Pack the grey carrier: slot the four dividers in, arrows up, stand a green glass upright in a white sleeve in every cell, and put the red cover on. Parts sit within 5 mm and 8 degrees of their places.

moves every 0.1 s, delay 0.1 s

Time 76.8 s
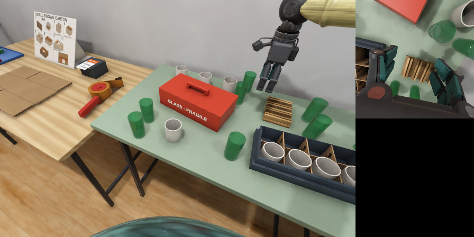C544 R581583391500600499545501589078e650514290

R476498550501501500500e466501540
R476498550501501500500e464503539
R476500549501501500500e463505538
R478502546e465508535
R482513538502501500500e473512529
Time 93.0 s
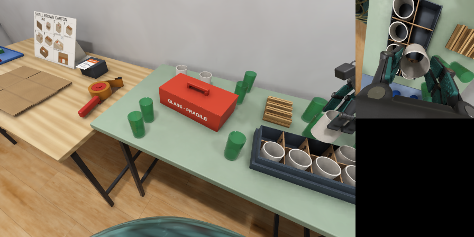C544 R609577332499600500540500592058e678534234

R513526498
R504519499
R500509500
hold
R499500500
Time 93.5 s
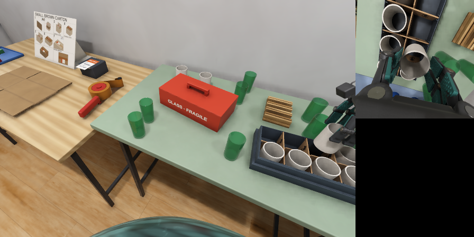C544 R613586331500600500540500592058e679538232

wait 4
R499499500
hold
hold
R499500500
hold
R499503500
R499510500
R500518500
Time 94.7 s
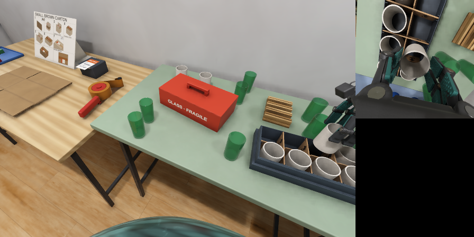C544 R613587331500600500540500592058e679539232

R500524501
R500525501
R500524500
R499518500
R499508500
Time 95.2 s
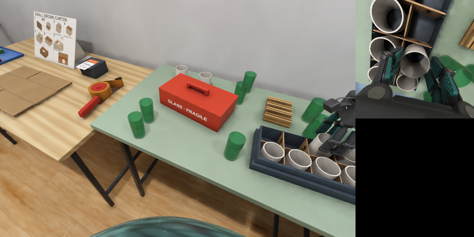C545 R613600332500600499540500592058e680542232

hold
hold
hold
R500505500
R500509500
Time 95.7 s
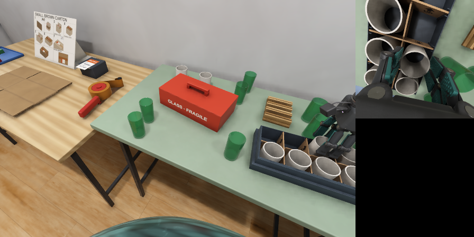C545 R613601332500600500540500592058e680542232

R499508500e501506502
R499505500500500500504
hold
hold
hold
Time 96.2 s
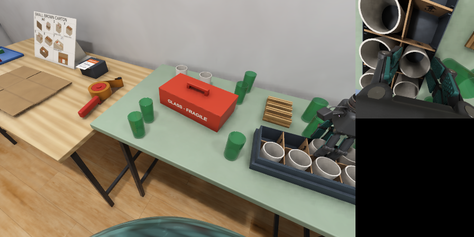C544 R613604332500600500540500592062e681544233

hold
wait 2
R499484500
R498468502
R492463509
R486468518
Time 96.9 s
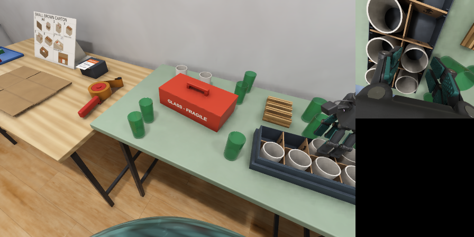C544 R612595333500600500540500592062e679539234

R479480529
R474492536e485476544
R470499540e483479548
R469502543e480480549
R469503543e477482549
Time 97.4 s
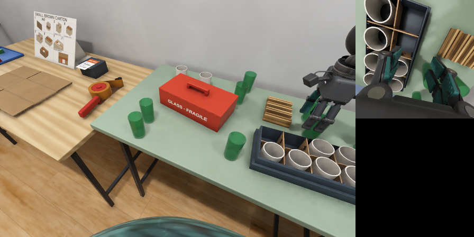C545 R599588350500600499540501592062e670525257

R468503543e476485548
R468503543e475487547
R469503543501500500505e474490546
R469503543e472492544
R469503543501500500505e471495543
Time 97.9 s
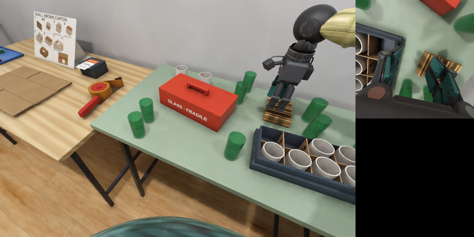C545 R583590374500600499540501592067e656518284

R469502543e470497542
R469503543501500501504e469498541
R469504543e468500539
R469503543501500500503e466502538
R469503543e465505538
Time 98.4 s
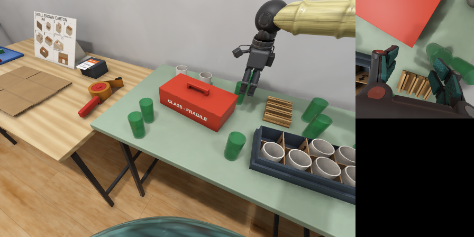C545 R566591398500600499540501592077e638518307

R469503543e464505536
R469504543e462506535
R469504543e461509534
R469505543e460512533
R470505543
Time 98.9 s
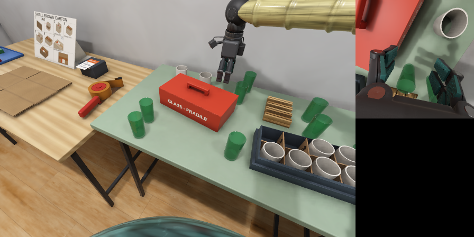C545 R549593421500600499540501592077e617522326

R473505539
R477504533
R483503524
R489502517
R495501508e494506505
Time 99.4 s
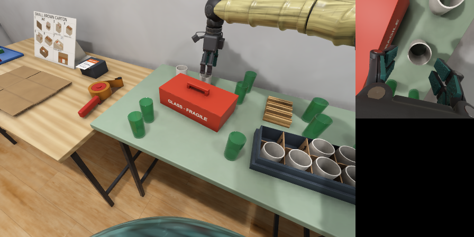C545 R537595438500600499540501592077e599527337

hold
R501500500
hold
R500501500
R500510500
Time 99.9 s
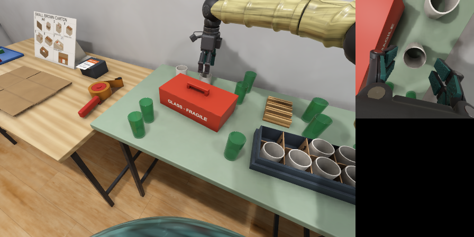C545 R536595440500600500540500592077e599528338

R500519499
R500524499
R500522500500500500480
R500512500
hold
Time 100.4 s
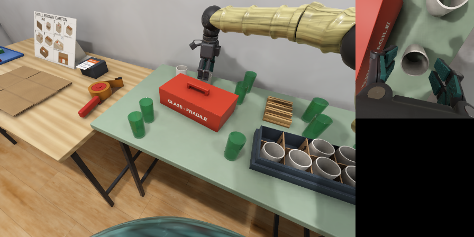C545 R536605440500600500540500592071e599531339

R500498499
R500498500
hold
R500499500
hold
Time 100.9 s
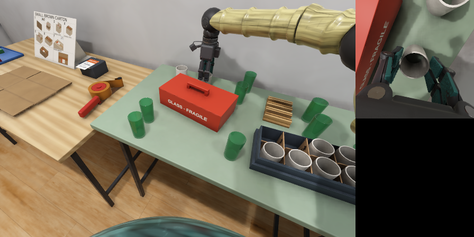C545 R536605440500600500540500592058e600531339

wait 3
R502485496e505496496
R505471491e509488491
R512465480e519479483
R518467469e529476476
R522469463e534476472
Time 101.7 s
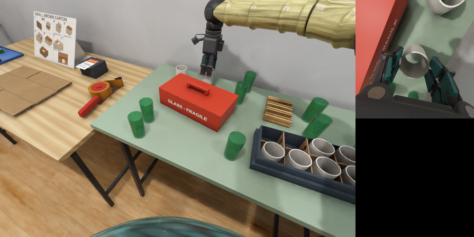C545 R540593434500600500540500592058e608523332

R523470461e534478470
R524472460e534480468
R525477458e535484466
R527485456e536488465
R528492455e537492464
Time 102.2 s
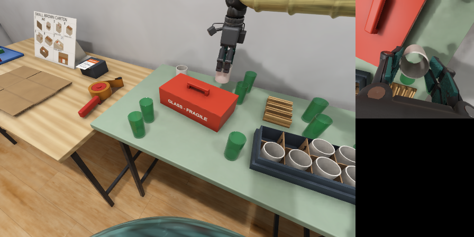C545 R553579412500600501540499592058e627513313

R528495454e537495463
R528496453e536497462
R528497453e535499461
R528497453e534501460
R528497453e532503459
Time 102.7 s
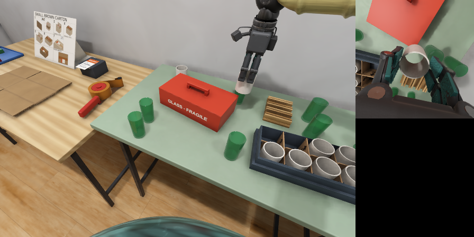C545 R568576387500600501540499592058e647512292

R528497453e531505457
R528497454e529507457
R528497454e528509456
R528497453e527511454
R528497454e526514454
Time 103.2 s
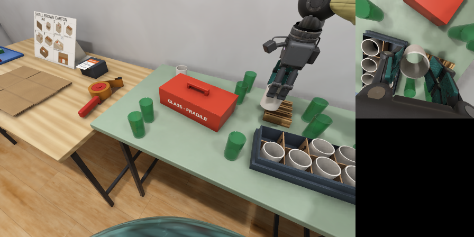C545 R583575361500600501540499592058e663516267

R526500456e524517456
R524506460
R519516468
R513525478
R506526489
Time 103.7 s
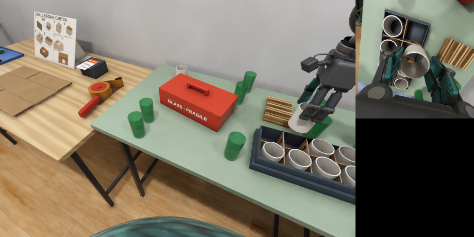C544 R595579341500600501540500592058e673526248

R502519496
R500509499
R499503500
hold
hold
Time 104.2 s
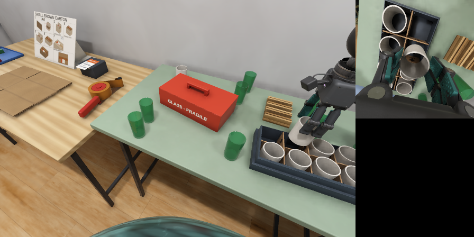C544 R596586339500600500540500592058e674528247

R500500500
R500506500
R500514500e503508502
R499521500e503511504
R500525500
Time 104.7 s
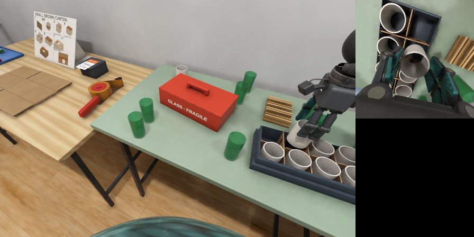C544 R596592339500600500540500592058e675530248

R500526501
R499522500
R499513500
R499504500
hold
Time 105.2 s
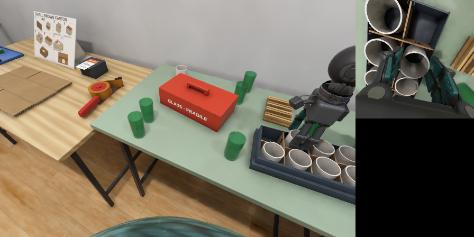C544 R596601339500600500540500592058e675533249

hold
R500504500
R500508500
R499507500
R499505500500499500504
hold
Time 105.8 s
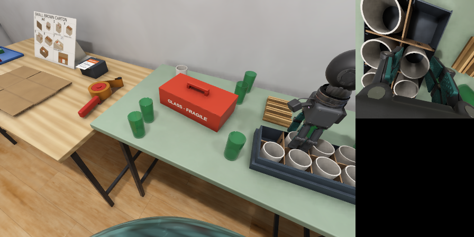C545 R596604339500600500540500592058e676534249

hold
hold
R500497500
R499483501
R498469502e497491499
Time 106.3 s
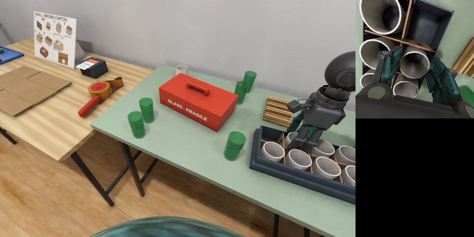C545 R596603339500600500539500592062e675533249

R492464509e493486508
R485469518
R477480530
R470491538
R467497541e475482548
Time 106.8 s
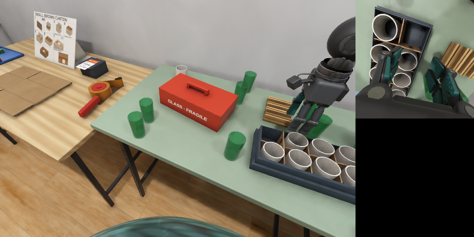C544 R589588349500600500539500592062e667522262

R467499542e474487548
R467500543e472488547
R466500543e470490545
R466500543e469492544
R467500543501500500504e468494542
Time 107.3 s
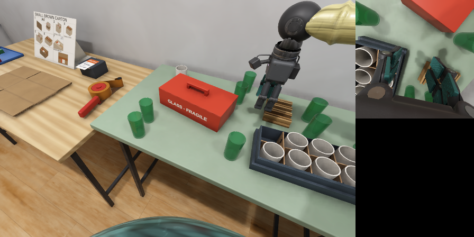C545 R571587372500600499539501592062e651515288

R467499543e467496541
R467500543501500500507e466499539
R467500543e465500538
R467500543e463502537
R467501543501501501503e463504535
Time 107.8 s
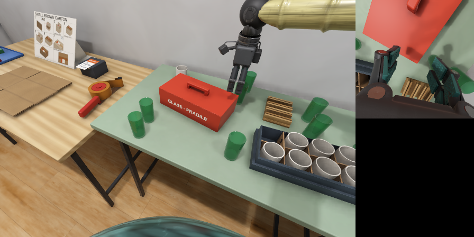C545 R553587396501600499539501592069e632515311

R467504543501501500506e461507535
R467506544501500500500e460509534
R467507543501500500503e459510532
R467506543e458512530
R468506543e456514529
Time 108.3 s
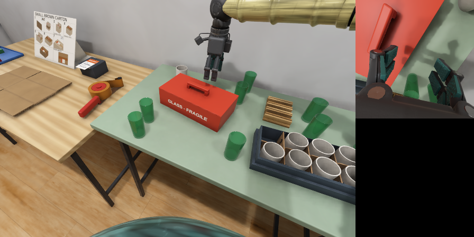C545 R535589419500600499540501592078e609520329

R468507543e454515527
R467506543e451517526
R467506543e448520525
R468506543e446522522
R471507539e447523519
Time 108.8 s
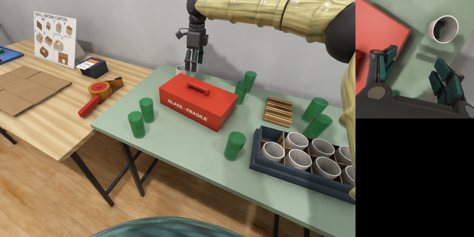C545 R517592443500600499540501592078e580530344

R475507534
R482505526
R489504517
R496501508
hold
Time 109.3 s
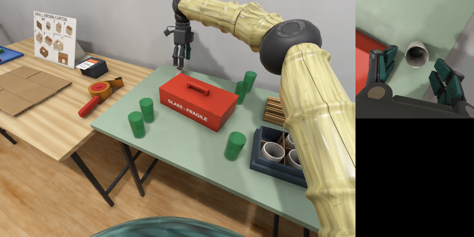C545 R507595457500600499540501592078e561539350

hold
R500500500
hold
hold
R501500500
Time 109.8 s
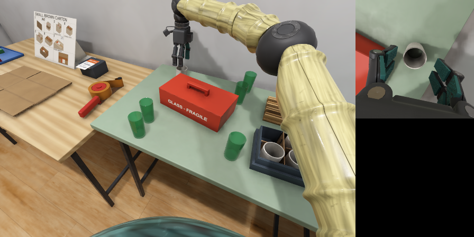C545 R507595457500600500540500592078e561539350

R501500501
hold
hold
hold
R500510499
R500520499
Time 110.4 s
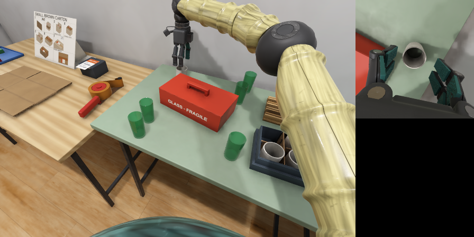C545 R507596457500600500540500592078e561539350

R501524499
R501521500500500500479
R500512500
R499503499e503504500
R500498499
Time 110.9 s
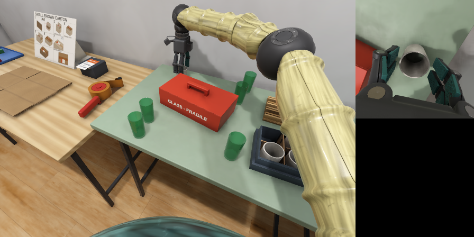C545 R507605457500600500540500592058e563543351

hold
R500498500
hold
hold
R500500500
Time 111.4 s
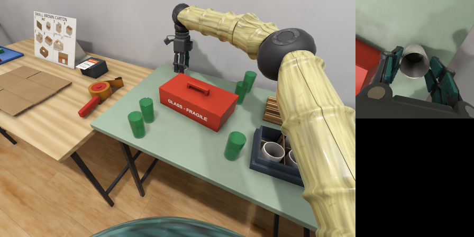C545 R507605457500600500540500592058e563543351

R500497500
R503484496
R506469490
R512459481e526471488
R517457474e535468485
R521462470e540468482
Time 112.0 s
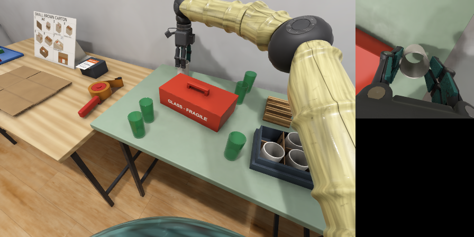C545 R511591451501600500540500592058e573531346

R522469467e542471480
R526481461e548475477
R530492456e553479474
R532496453e554482472
R531496453e551484470
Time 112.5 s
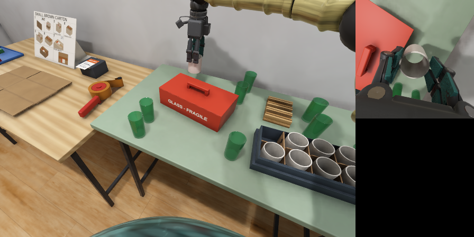C545 R525580431500600501540499592058e600517332

R531496453e548487469
R531496453e546489468
R532496453e545491466
R532497453e543493465
R531497453e541494463
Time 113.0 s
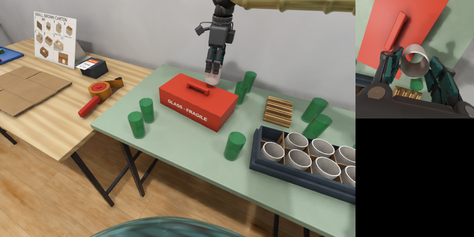C545 R541578405500600501540499592058e625511314

R531497453e539496462
R531496453e538498461
R532496453e537500460
R532496454e536501459
R531496454e535504457
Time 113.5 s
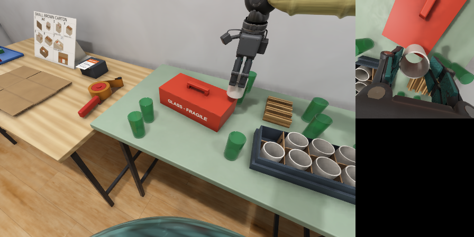C545 R557576382500600501540499592058e641509296

R531496453e533506456
R531497453e532508455
R530499455e530511456
R528504459e527514459
R522516467
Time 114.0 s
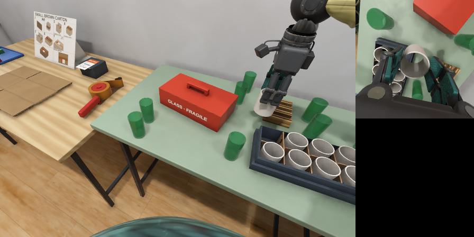C544 R575575354500600501540499592058e662515268

R516525477
R508526488
R503520496
R499510499500500500500
hold
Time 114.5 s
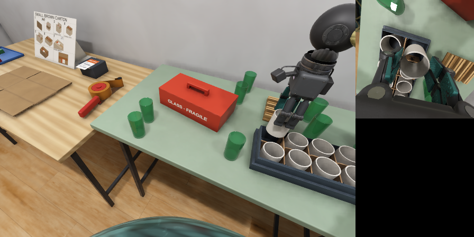C545 R581586346500600500540500592058e667520262

hold
hold
hold
R500500500
R500504500
R500510500e502506503
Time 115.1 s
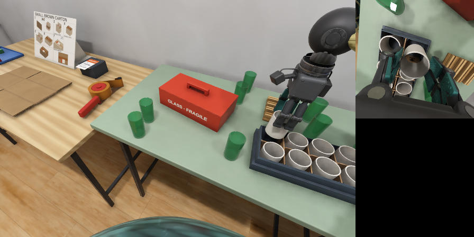C544 R581586346500600500540500592058e667521262

R500517501e503509504
R500524501e502509505
R499526500e502510506
R499525500
R500518500
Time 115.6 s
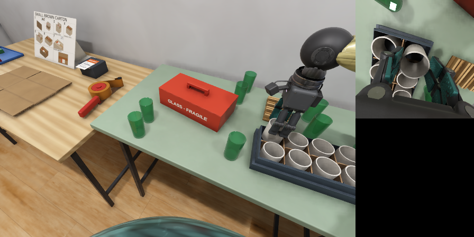C545 R581598346500600500540500592058e668526265

R500508500
hold
hold
hold
hold
R499504500
